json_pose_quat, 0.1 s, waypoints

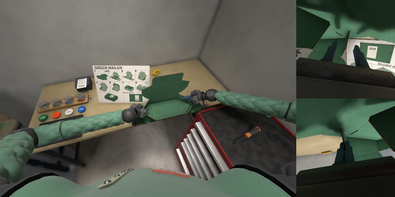R 701 -316 47, 39 67 -63, -86 51 0, 2. L 611 7 60, 65 -42 -63, 54 84 -1, 44. Base. Head -2 52. Camera 137 -7 790, 61 -2 -79, -4 -100 0
{"right": {"position": [0.701, -0.316, 0.047], "rotation": [0.374, -0.448, 0.783, 0.217], "gripper": 0.002}, "left": {"position": [0.611, 0.007, 0.060], "rotation": [0.410, 0.252, 0.868, -0.124], "gripper": 0.044}, "base": [0.000, 0.000, 0.000], "head": [-0.036, 0.907]}

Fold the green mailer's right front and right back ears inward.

{"right": {"position": [0.700, -0.315, 0.045], "rotation": [0.371, -0.448, 0.785, 0.215], "gripper": 0.000}, "left": {"position": [0.592, 0.018, 0.085], "rotation": [0.362, 0.309, 0.873, -0.109], "gripper": 0.084}, "head": [-0.041, 0.907]}
